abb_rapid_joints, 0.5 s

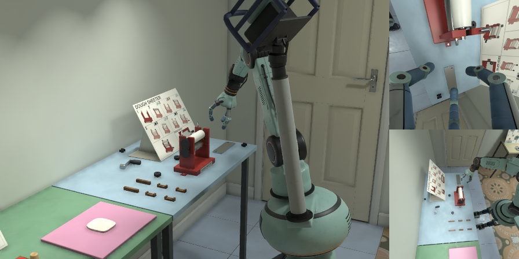R joints 59 18 97 32 50 -30, 335 -427 190, 35 -6 -93, 63 -72 28, 63, tips 0 -51 147, 29 17 147, -29 17 146. Torso joints 191. Base. Camera -243 1690 835, 30 -91 -30, -95 -31 -1
MoveAbsJ [59.3,17.5,96.7,32.5,50.3,-29.7], vmax, fine, tool0;
g_MoveTo 62.8;
Set_thumb [0.0,-50.8,147.0];
Set_index [29.2,17.2,146.5];
Set_middle [-29.0,16.7,146.3];
Set_torso [191.1];
Set_base [0.0,0.0,0.0];

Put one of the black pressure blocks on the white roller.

MoveAbsJ [69.5,32.2,87.8,40.3,49.3,-10.3], vmax, fine, tool0;
Set_thumb [0.0,-51.4,147.0];
Set_index [29.3,17.6,146.7];
Set_middle [-28.9,16.8,146.4];
